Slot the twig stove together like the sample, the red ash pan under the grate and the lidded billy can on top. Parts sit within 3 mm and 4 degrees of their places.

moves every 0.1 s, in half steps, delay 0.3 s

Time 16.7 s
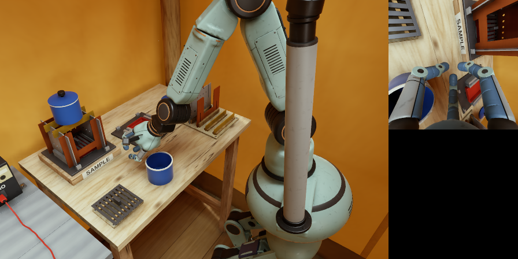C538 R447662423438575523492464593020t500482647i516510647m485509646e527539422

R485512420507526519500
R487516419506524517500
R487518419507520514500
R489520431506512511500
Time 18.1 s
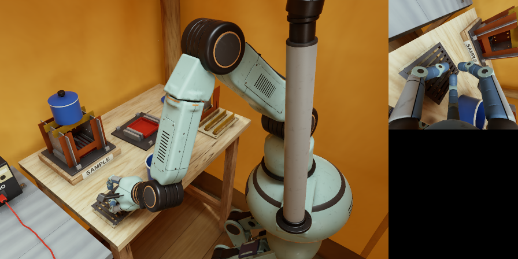C538 R442669388434558549528459587020t500482647i516510647m485509646e510557392

hold
R502514499
R502530499
R502532499
R502526499
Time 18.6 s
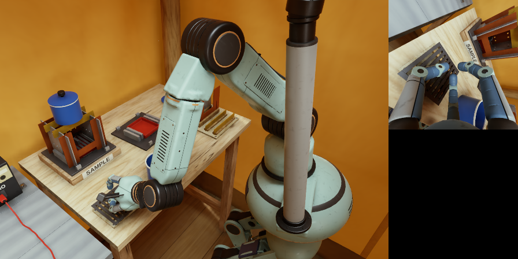C538 R442669389434558548528459587020t500482647i516510647m485509646e509557391

R500516500
hold
hold
hold
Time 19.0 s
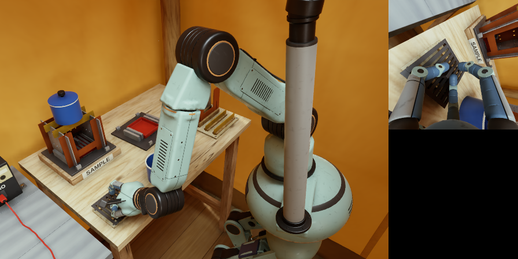C538 R442675389434557549528459587020t500482647i516510647m485509646e506561389

Rt500505500i496497500m503498501
hold
Rt500505500i495497500m504498500
Rt500505500i495497500m505497500
Rt500503500i495497500m505497500
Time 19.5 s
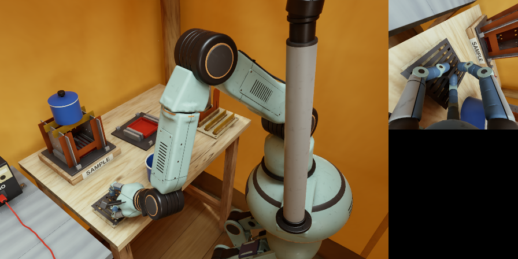C538 R442676389434558548528459587016t500485647i514508647m486508647e506561389

Rt500500499i495497500m501499500
Rt500502499i498499499m503498498
Rt500513494i487492491m515491490
Rt500522487i476486480m527484480
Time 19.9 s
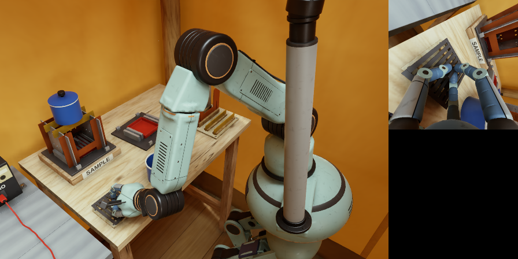C538 R442676389434558548528459587007t500488647i509505648m489506648e506561389

Rt500521488i477487482
R501484502t500520488
R502456506i479488484m524483481
R501434521t500521487i479488484m524481480
R502426546500498500500t500524485i477487480m526480476
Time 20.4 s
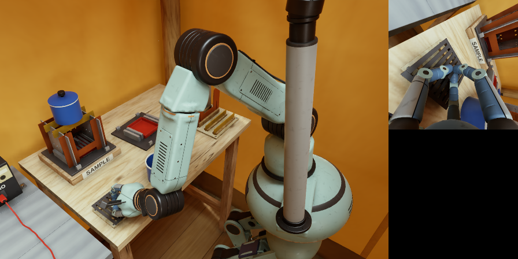C538 R442675389434558549528459587001t500490646i505503645m493507646e507560390

R504434569t500526483i474485477m529478473
R505450583500496500500t500527481i473485475m530477470
R506464592
R507474598500496500500
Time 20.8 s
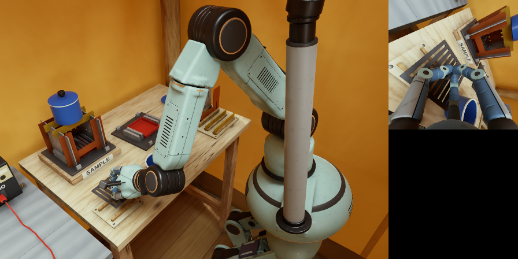C538 R442662396434558548527459587000t500491646i504502645m493507646e513552397

R507484598
R507490600502498499500i474485476m529476471
R508494602502496499500
R508498602500496500500
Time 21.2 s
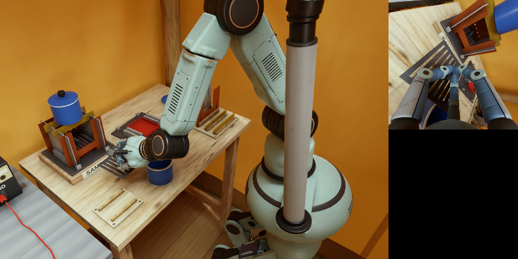C538 R443655416432558545524460588000t500491646i504502645m493507646e521543412

R507502600m529475470
R507506598500498500500
R507510598
R509514599
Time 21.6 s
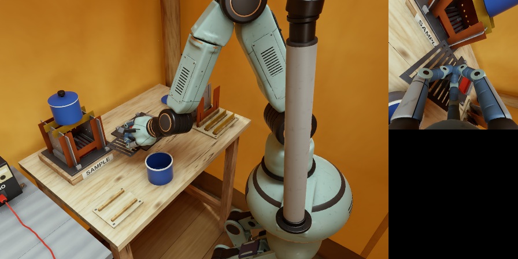C538 R444654439431558544522459589000t500491646i504502645m493507646e525540422

R508516597
R506520596i474486477m529474470
R505528594
R506534592
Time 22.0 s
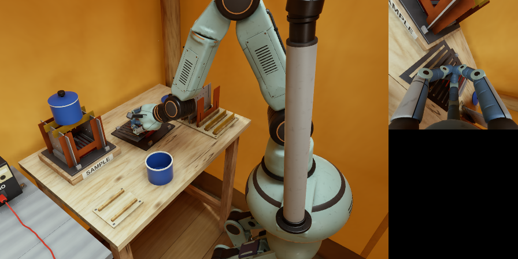C538 R445657464431558543521460589000t500491646i504502645m493506646e525541433

R507540576
R504542552
R503532525i475487478m528473469
R501512508
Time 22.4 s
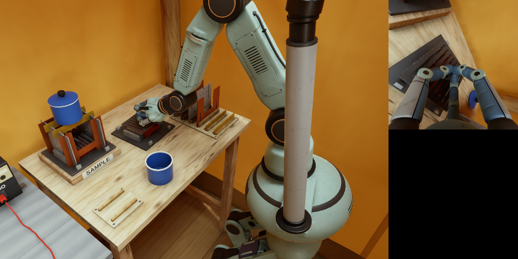C538 R446664482431558543521460589000t500491646i504502645m493506646e521545441

R501502502
hold
hold
R497502499501500504500i476487480m528473470
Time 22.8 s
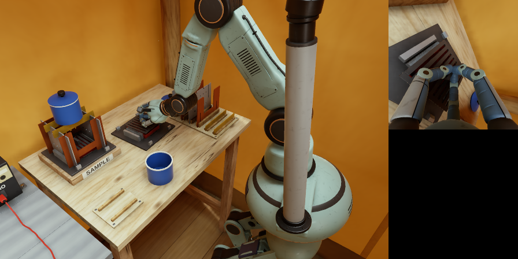C538 R447669487431558543522459589000t500491646i504502645m493506646e516551447

R496508500501500508500
R496514500500500506500
R498516501500500504500
R498510501i476488480m528472469
R500502500501500502500
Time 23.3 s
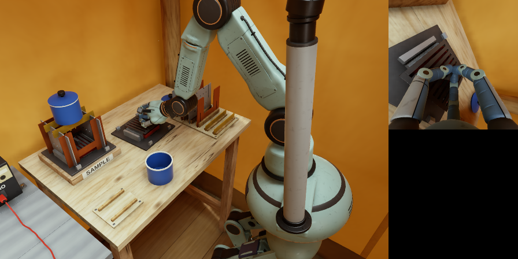C538 R446670487429556543523460589000t500491646i504502645m493506646e514552448

hold
Ri477489481m527472469
R500502500t500521487i482491487m525478477
Rt500508496i493497496m508492494
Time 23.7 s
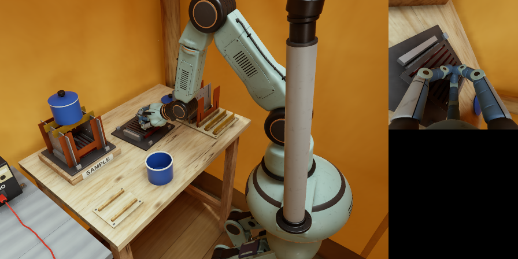C538 R446672487428554544524460589000t500491646i504502645m493506646e512554450

Rt500499500i501500500m499500500
Rt500497500i503501500m497501500
Rt500495500i504502500m496501500
Rt500491500i510506501m492502500
Ri512507501
Rt500497500i508505501
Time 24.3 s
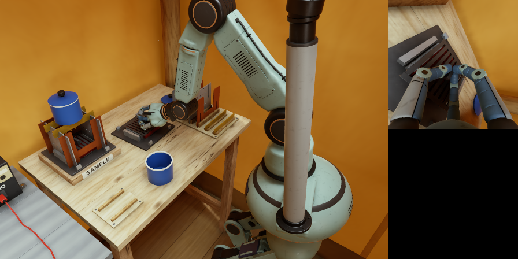C538 R446672487428554544524460589005t500488646i506503645m491508647e512555450

Ri503502501
hold
hold
R500470500500502500500
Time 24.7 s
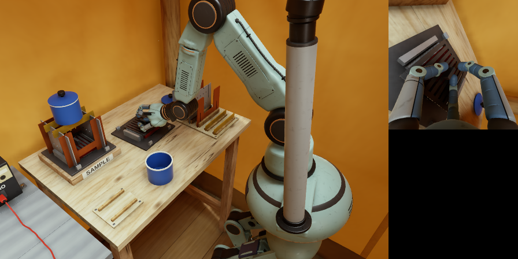C538 R446673487428554544524460589023t500481646i517510646m483510647e512555450

R503442501498504501500
R517436504494516502500
R525442510491530503500
R528456511491534503500
R527470509491536503500
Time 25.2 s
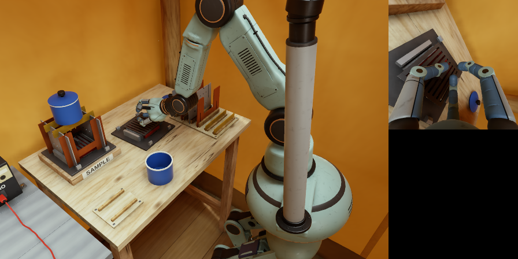C538 R447663488430554547529462588023t500481646i517510647m483510647e519547445

R528476511489536504500
R528478511489536506500
R530478512489536506500
R530482512489536504500
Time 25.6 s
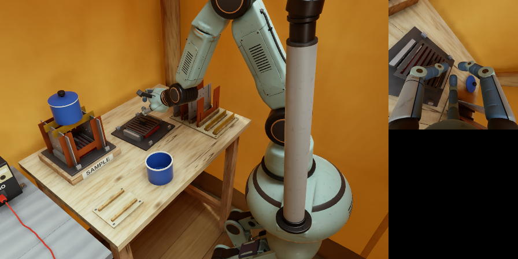C538 R453656490441556558550469581023t500481646i517510647m483510647e525543440

R530482512491536503500
R531484514491538503500
R531486514489538504500
R533488513489536504500
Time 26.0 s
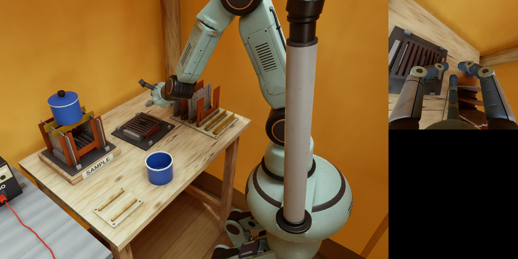C538 R460651493457560568573479565023t500481646i517510647m483510647e531539436

R533486515489536504500
R533486515489538504500
R533490513489536504500
R533490515489536504500
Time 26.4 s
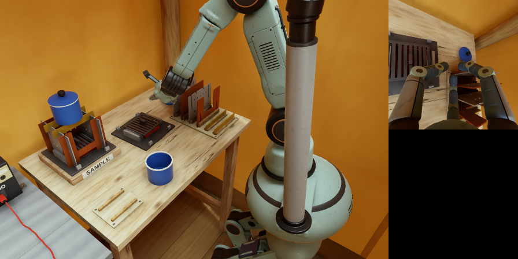C538 R468648497475565572589486543023t500481646i517510647m483510647e534537435

R533490515491538503500
R533490515491538503500
R533490515489536504500
R535490515489536504500
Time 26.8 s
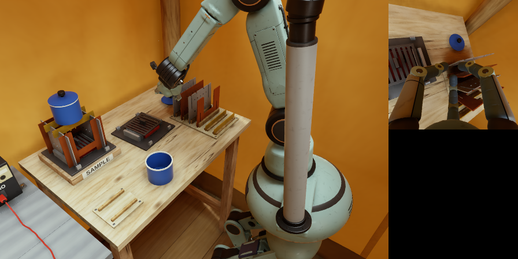C538 R475646500490570571597492522023t500481646i517510647m483510647e535537435

R533492515489536504500
R533494515489536506500
R534494517491534505500
R534494517491536503500
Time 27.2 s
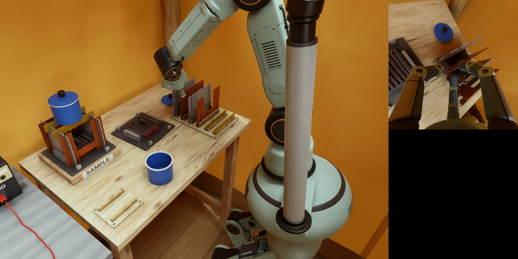C538 R483644503507575565600495495023t500481646i517510647m483510647e536537436

R533496515489536504500
R536496516489536504500
R539498518489534504500
R542500521491534503500
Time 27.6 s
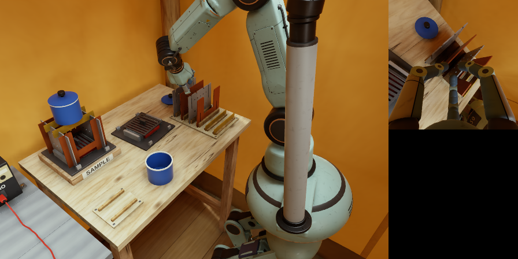C538 R490643506521581555595498468023t500481646i517510647m483510647e536537438

R544508520493528503500
R544512520494518502500
R526508512498508501500
R510502503
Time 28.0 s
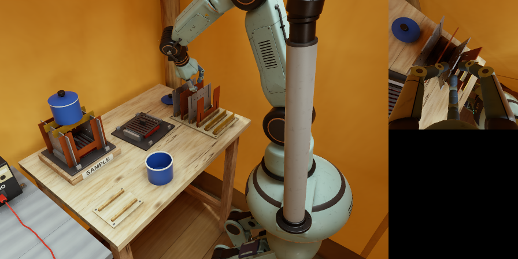C538 R500643510531586542583497445023t500481646i517510647m483510647e537537441

hold
hold
R499518503
R498538505498498501500
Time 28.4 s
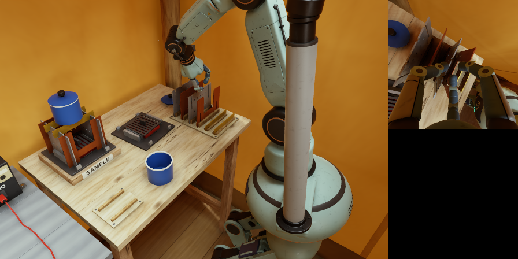C538 R504644512532586539580497440023t500481646i517510647m483510647e537538442

R497542503
R500536500
R501522497
hold
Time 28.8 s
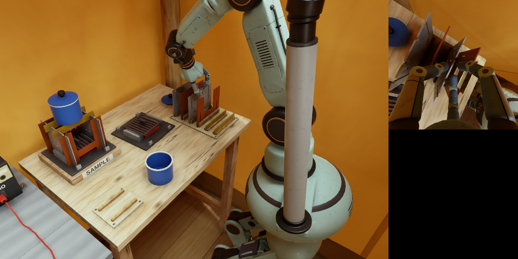C538 R504649513532587538581496441023t500481646i517510647m483510647e535539444

hold
hold
Rt500505500i496497500m504497500
hold
Rt500505500i495497500m505497500
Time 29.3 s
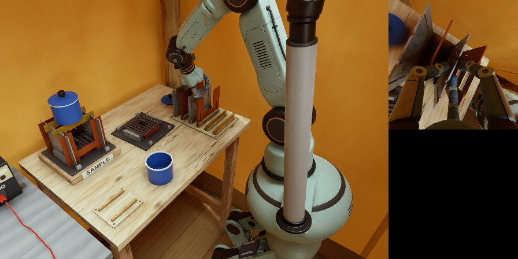C538 R504653513532587538581496441023t500481646i517510647m483510647e533540446

Rt500505500i495498500m505497500
Rt500505500i495498500m505497500
Rt500505500i495497500m505497500
Rt500499500i495497500m501499500
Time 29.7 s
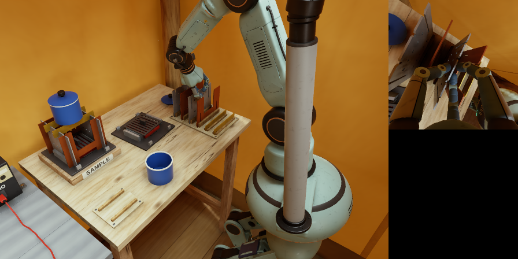C538 R504653513532587538581496441012t500486646i512507647m487507647e533540446

Ri494496499m500500499
Rt500508496i492495495m509495495
Rt500519490i481488484m521487485
Rt500527483i472483473m531482474
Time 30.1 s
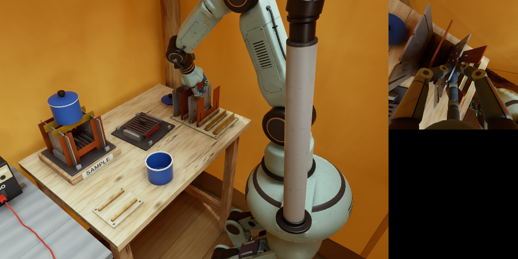C538 R504653513532587538581496441005t500488647i508505648m491506647e533540446

Rt500528481i470481470m531481471
R500486500
R498462501m530482472
R493448481500496500500i471482471
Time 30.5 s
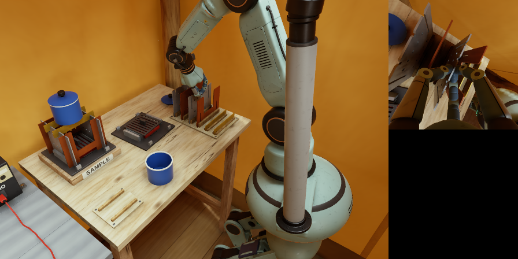C538 R504653513532587538581496441000t500491646i505504646m494504645e533540446

R487450447500488500500
R482460428500478500500
R480472429500468500500
R480484439500464500500
